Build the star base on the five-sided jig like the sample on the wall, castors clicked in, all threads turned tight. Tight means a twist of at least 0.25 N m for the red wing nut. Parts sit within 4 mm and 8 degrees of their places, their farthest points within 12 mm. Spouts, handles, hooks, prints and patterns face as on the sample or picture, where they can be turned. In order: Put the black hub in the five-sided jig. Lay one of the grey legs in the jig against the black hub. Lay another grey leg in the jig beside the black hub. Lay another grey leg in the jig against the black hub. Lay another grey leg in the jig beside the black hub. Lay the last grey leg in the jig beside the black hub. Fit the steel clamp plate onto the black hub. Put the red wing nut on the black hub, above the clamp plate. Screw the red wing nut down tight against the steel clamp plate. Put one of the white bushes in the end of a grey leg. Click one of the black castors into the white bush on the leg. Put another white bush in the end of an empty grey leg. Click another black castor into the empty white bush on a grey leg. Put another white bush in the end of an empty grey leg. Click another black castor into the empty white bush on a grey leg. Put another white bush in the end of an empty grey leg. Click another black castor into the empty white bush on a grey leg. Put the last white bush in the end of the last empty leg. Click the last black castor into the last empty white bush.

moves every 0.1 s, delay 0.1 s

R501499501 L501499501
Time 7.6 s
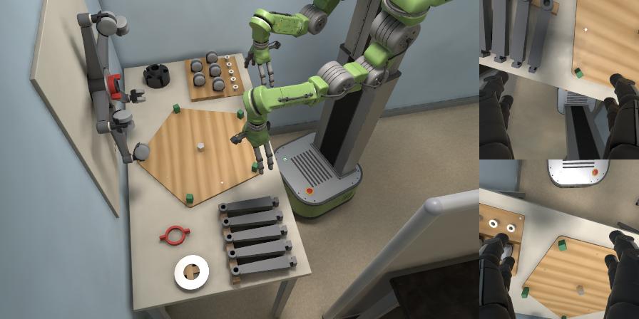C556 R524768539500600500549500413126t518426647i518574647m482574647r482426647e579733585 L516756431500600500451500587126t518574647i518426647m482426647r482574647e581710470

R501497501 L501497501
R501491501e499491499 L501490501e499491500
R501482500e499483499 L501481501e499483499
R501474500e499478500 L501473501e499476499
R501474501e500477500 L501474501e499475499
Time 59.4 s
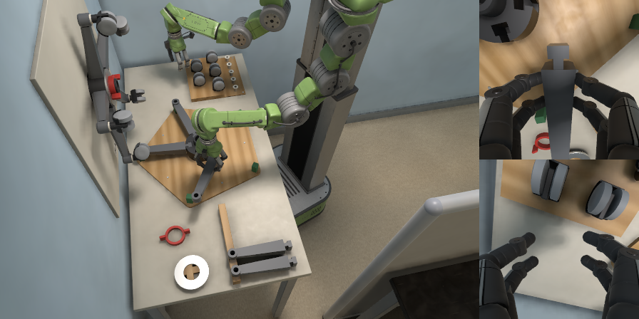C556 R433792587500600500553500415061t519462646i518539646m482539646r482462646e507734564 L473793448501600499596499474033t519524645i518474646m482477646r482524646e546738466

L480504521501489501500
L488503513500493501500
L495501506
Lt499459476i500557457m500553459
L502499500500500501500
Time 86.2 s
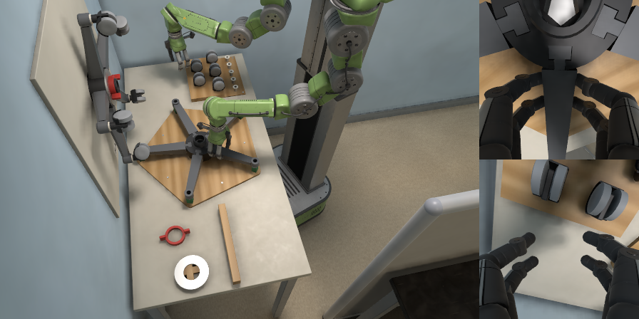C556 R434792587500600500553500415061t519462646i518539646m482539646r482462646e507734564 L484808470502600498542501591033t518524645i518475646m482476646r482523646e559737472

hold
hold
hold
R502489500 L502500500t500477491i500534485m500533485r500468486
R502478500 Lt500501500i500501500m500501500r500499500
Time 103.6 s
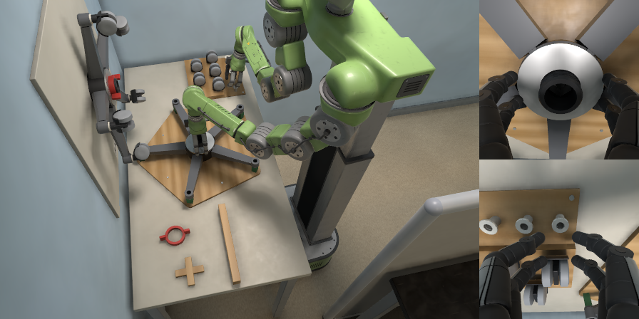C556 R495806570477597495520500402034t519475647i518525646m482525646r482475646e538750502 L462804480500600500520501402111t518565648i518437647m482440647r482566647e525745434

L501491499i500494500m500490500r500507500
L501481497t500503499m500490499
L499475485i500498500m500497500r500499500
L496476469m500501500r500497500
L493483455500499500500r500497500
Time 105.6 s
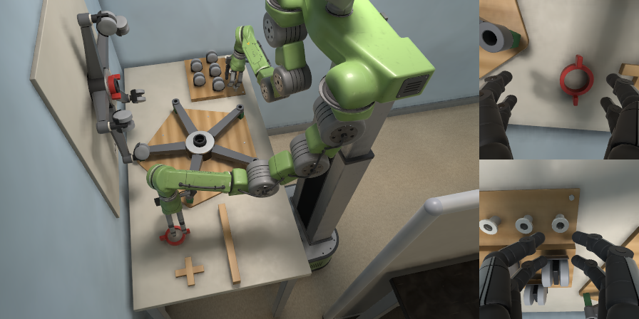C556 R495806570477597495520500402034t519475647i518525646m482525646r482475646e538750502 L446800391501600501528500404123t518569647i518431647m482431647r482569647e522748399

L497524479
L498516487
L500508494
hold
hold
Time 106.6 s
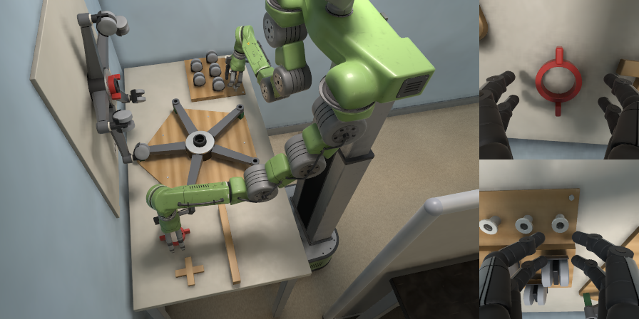C556 R495806570477597495520500402034t519475647i518525646m482525646r482475646e538750502 L445813382501600500528500404111t518564647i518437647m482437647r482563647e520748395

L500514500t500493500i500511500m500511500r500489500
L501511500500500501500t500495500i500511500m500511500r500489500
L501505500t500495500i500505500m500504500r500495500
Lt500494500i500504500m500504500r500496500
Lt500502500i500503500m500503500r500497500
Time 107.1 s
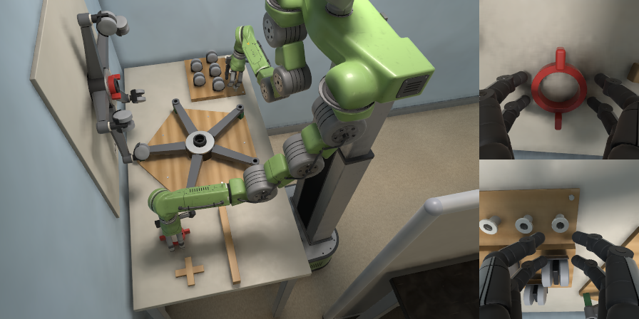C556 R495806570477597495520500402034t519475647i518525646m482525646r482475646e538750502 L444819382500600500529500404086t518552647i518451647m482451647r482549647e520749395

Lt500497500i500513499m500513499r500487499
Lt500498500i500501500m500501500r500499500
Lt500494500i500505500m500505500r500495500
Lt500499500i500501500m500501500r500499500
L501500499t500495500i500507500m500508500r500495500
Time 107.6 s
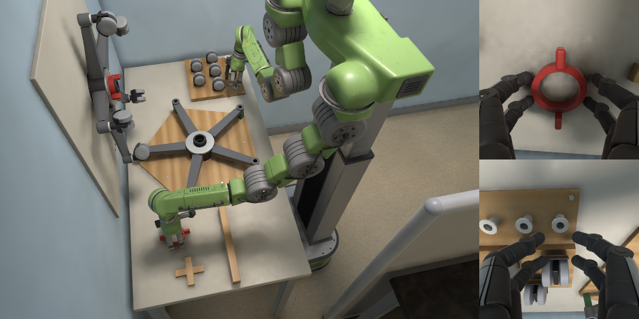C556 R495806570477597495520500402034t519475647i518525646m482525646r482475646e538750502 L444819382500600500529500404074t518548647i518458647m482458647r482542647e520749395

Lt500490500i500505500m500505500r500495500
Lt500488500i500505500m500505500r500495500
L501499500i500503500r500497500
Lt500484497i500529493m500529493r500471493
Lt500467489i500552477m500552477r500449478
Lt500455480i500563462m500562462r500438463
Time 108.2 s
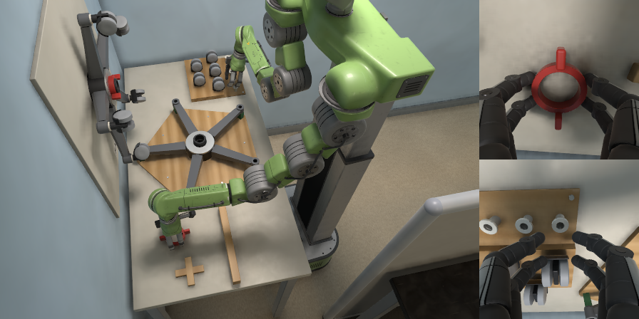C556 R495806570477597495520500402034t519475647i518525646m482525646r482475646e538750502 L444819382500600500529500404059t519538647i518463646m482464647r482538646e520749395

Li500561464m500561464r500438464
L501498500t499457482m500560465r500439465
L501492500t499458483i500560466m500559466r500440467
L501483500t499459483i500559467m500559467r500441468
L502473505500499500500
L504466514501496500500
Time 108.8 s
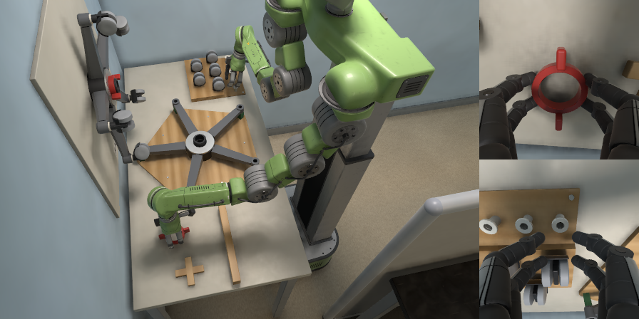C556 R495806570477597495520500402034t519475647i518525646m482525646r482475646e538750502 L444813383500600500530500404057t519537646i518464646m482465646r482537646e521749396

L505461524501493500500
L507460532500491499500
L508465540500488499500
L509472546500486499500
L510483550500485499500
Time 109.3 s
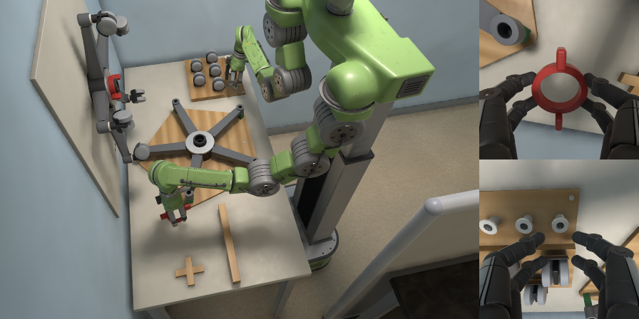C556 R495806570477597495520500402034t519475647i518525646m482525646r482475646e538750502 L447796398499600500544500410057t519537646i518464646m482465646r482537646e523748400

L510491552500484500500
L511497553501484500500
L512498553501484500500
L511497553501484500500
L511497554501483500500
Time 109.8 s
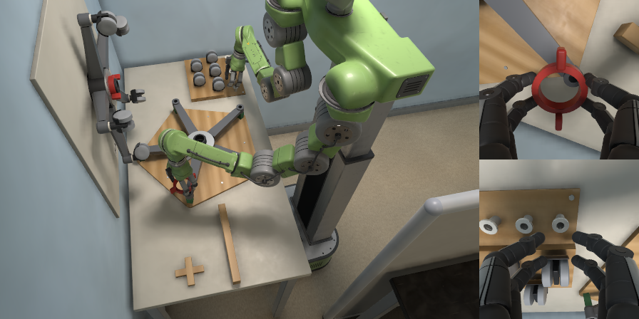C556 R495806570477597495520500402034t519475647i518525646m482525646r482475646e538750502 L453793427500600500569500428057t519537646i518464646m482465646r482537646e526750412

L511497553501484500500
L511498553501484500500
L511498553501484500500
L511498553501483500500
L511499553501483500500
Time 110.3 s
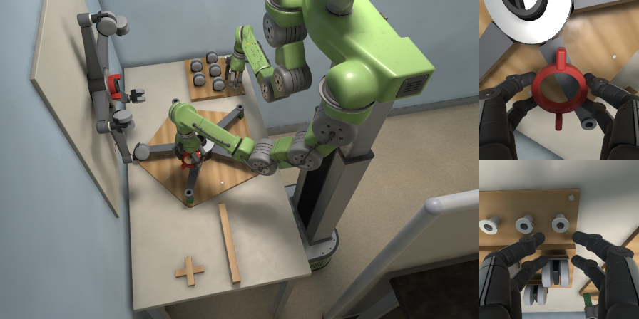C556 R495806570477597495520500402034t519475647i518525646m482525646r482475646e538750502 L457792452500600500585500448057t519537646i518464646m482465646r482537646e526749421

L511501552501484500500
L510504546501486500500
L509505539501488500500
L507505528501491500500
L505504518501494500500
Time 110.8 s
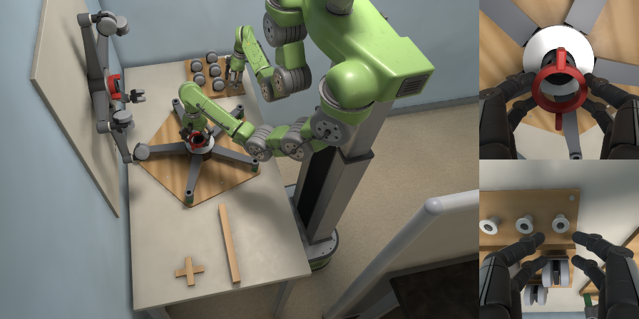C556 R495806570477597495520500402034t519475647i518525646m482525646r482475646e538750502 L462794476500600500596500471057t519537646i518464646m482465646r482537646e524746432

L503503509
L502500503500499501500
hold
hold
L501502499501500500500
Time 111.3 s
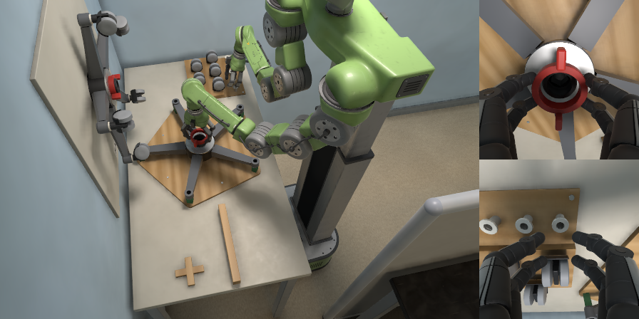C556 R495806570477597495520500402034t519475647i518525646m482525646r482475646e538750502 L462795480500600500597500475057t519537646i518464646m482465646r482537646e524745435

L501505499
L501508498
L501509499
L501510499
L501509500500503500500
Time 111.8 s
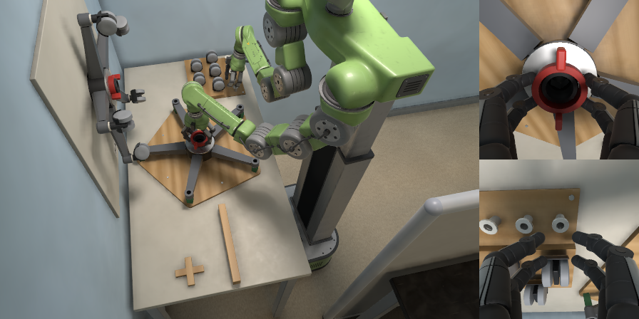C556 R495806570477597495520500402034t519475647i518525646m482525646r482475646e538750502 L462799480500600500597500475057t519537646i518464646m482465646r482537646e524745434

L501506500500520500500
L501503499500539501500
L501503499500549501500i500559466m500559466r500440467
L501503499500551500500
L502503499500552500500
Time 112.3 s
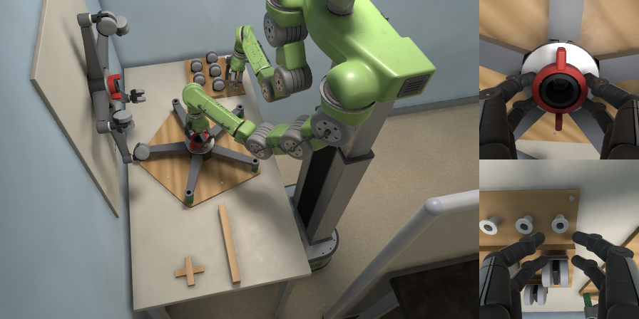C556 R495806570477597495520500402034t519475647i518525646m482525646r482475646e538750502 L462800480499600500571501430057t519538646i518464646m482465646r482537646e525745434

L502503499500552500500
L502503499500552500500
L502503499500551500500
L502503499500551500500
L502503498500548500500
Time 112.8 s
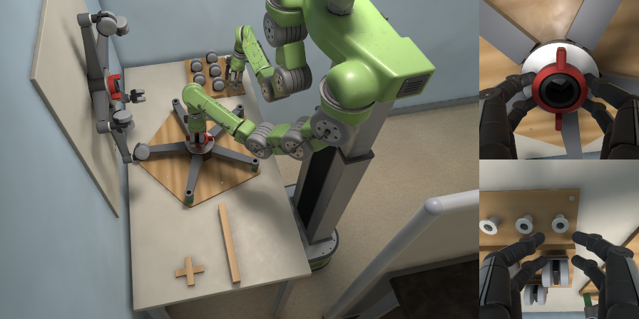C556 R495806570477597495520500402034t519475647i518525646m482525646r482475646e538750502 L462800480500600501489500401057t519538646i518464646m482465646r482537646e525745434

L502503498500532500500
hold
L502503498500503500500
hold
Lt500467489i500549478m500549478r500451479
L501504498t500488498i500519496m500519496r500481497
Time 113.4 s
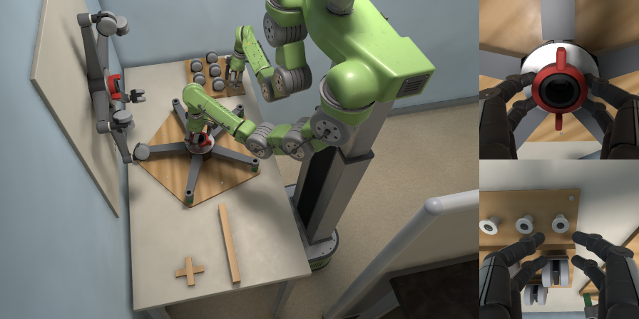C556 R495806570477597495520500402034t519475647i518525646m482525646r482475646e538750502 L463800480500600501454500411058t519538646i518464646m482464646r482537646e525745434

Lt500501500i500500501m500500501r500500501
Lt500501500i500499500m500499500r500501500
L502503498500500501500t500502500i500499500m500499500r500501500
L503498497501500507500t500502500i500499500m500499500r500501500
L505491496501500514500t500505500i500495500m500494500r500505500
L507486495501500518500t499507500i500491500m500491500r500508500
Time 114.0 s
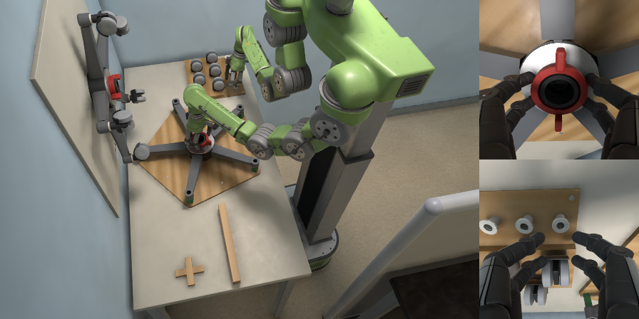C556 R494806570477597495520500402034t519475647i518525646m482525646r482475646e538750502 L463800480494600502454498411065t519541646i518460646m482460647r482540646e530748432

L509485493501500520500t499505501i500491500m500491500r500506500
L510487491502500520500i500496500m500495500
L511490490502500519500m500499500
L510493488502499519500i500501500m500501500
L509495485501499518500
